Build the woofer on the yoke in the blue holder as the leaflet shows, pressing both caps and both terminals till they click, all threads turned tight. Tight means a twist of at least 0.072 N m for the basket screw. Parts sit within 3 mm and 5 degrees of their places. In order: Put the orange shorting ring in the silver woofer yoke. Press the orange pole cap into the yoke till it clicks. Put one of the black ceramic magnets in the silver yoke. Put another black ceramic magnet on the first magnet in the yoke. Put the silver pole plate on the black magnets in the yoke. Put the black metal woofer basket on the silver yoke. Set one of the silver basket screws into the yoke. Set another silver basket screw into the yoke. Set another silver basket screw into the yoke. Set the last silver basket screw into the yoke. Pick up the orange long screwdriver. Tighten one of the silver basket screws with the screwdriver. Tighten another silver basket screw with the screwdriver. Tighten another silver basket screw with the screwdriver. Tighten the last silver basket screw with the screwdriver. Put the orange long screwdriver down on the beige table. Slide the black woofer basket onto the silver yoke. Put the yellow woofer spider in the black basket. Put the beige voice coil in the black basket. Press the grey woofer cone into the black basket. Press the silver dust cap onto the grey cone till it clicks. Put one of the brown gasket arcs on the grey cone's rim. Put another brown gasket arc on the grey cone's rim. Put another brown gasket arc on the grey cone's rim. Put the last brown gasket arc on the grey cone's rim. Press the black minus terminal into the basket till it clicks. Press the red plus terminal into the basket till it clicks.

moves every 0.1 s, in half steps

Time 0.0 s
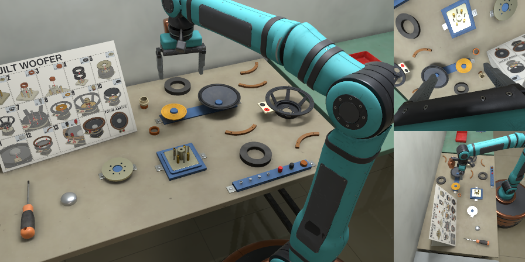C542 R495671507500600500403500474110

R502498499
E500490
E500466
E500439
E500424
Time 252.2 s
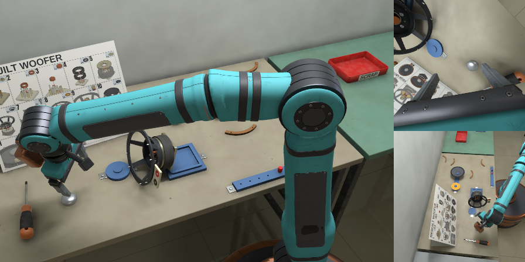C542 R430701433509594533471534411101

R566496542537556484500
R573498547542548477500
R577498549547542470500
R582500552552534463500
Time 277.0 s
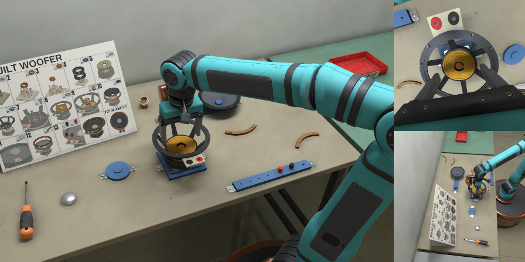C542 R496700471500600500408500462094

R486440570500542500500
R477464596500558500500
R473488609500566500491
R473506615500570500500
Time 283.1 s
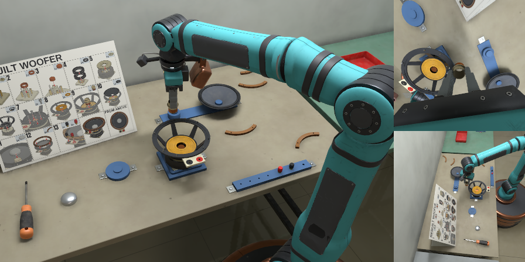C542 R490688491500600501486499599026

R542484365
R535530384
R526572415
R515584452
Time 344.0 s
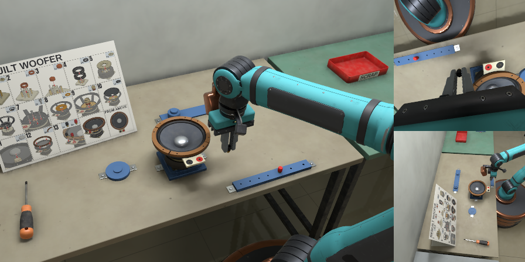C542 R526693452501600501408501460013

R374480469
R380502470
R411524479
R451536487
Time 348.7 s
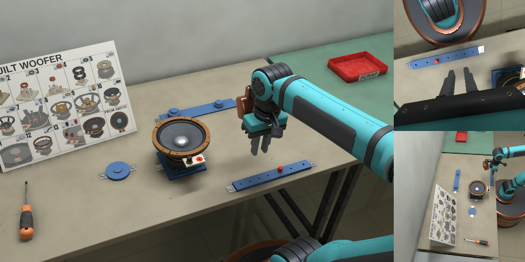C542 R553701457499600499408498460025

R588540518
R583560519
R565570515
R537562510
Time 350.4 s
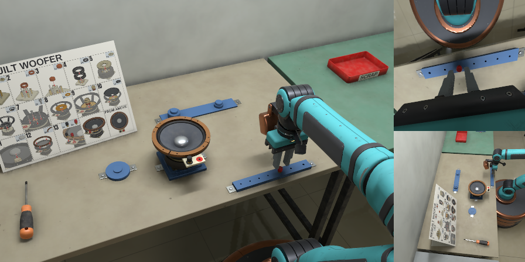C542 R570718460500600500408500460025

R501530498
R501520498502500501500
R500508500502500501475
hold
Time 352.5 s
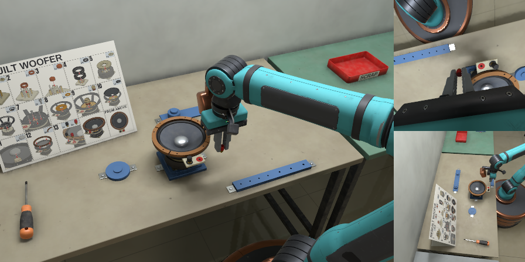C542 R521693451501600501408501460013

R411512483
R454530491
R485526495
hold
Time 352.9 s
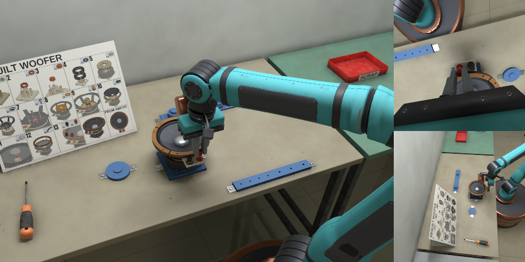C542 R509696449500600500408500460013

hold
hold
R501500498
R501504498
R502508496
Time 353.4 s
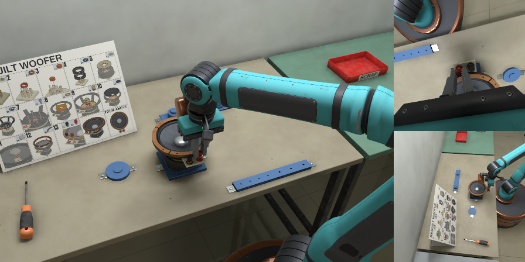C542 R509697449500600500408500460013

R502512496
R500512496
R499512497
R501512498
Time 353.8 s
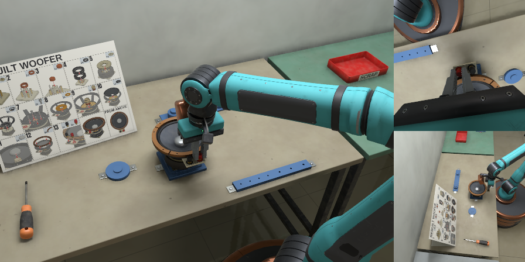C542 R509699449500600500408500460013

R501514498
R501516498
hold
R499512497
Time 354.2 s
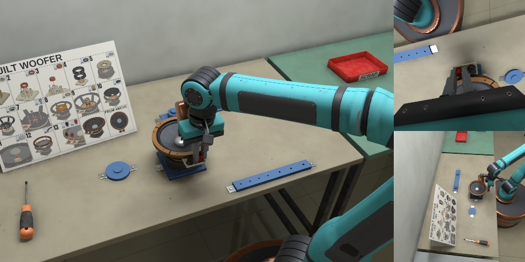C542 R510700449500600500408500460013

hold
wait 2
R498504499
R498500499500500500510
R498500499500500500506
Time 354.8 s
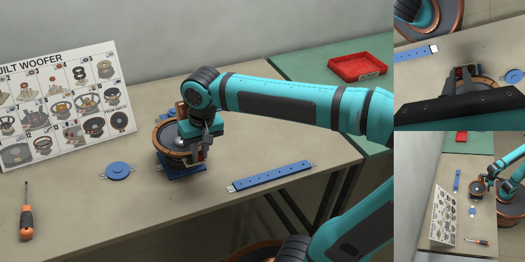C542 R509700449500600500408500460021

hold
R501498498
R501496498
R501482498
R500462500
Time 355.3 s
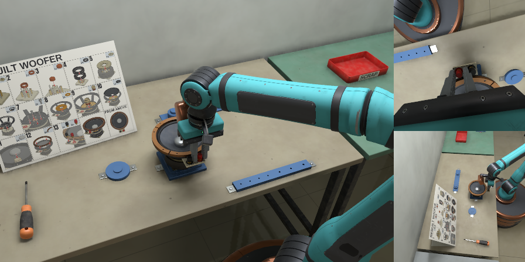C542 R509700449500600500408500460019

R496432505
R490412513
R474398530
R460398546498500499540
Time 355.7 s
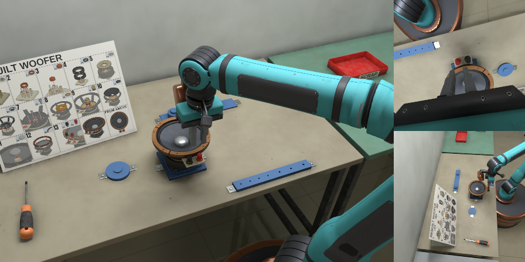C542 R507685452500600500408500460019

R460418546498500499540
R470444535500500500529
R486470518
R495486507
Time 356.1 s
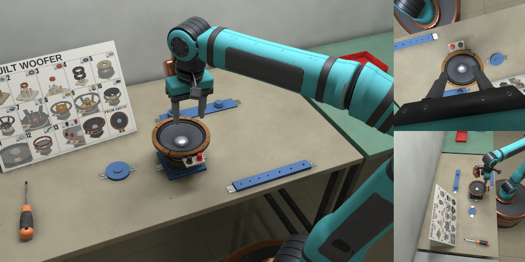C542 R501673459500600500408500460060

hold
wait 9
R502498496
hold
hold
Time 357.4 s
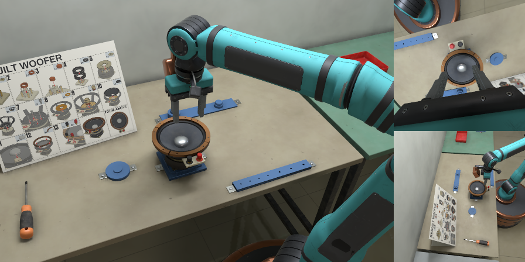C542 R501673459500600500408500460060

hold
hold
hold
hold
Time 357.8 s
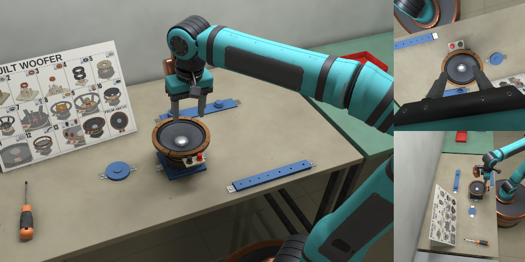C542 R501673459500600500408500460060

hold
hold
hold
hold
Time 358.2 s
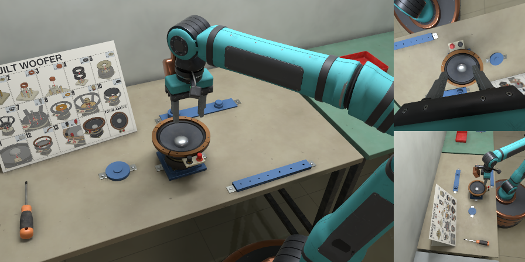C542 R501673459500600500408500460060

done
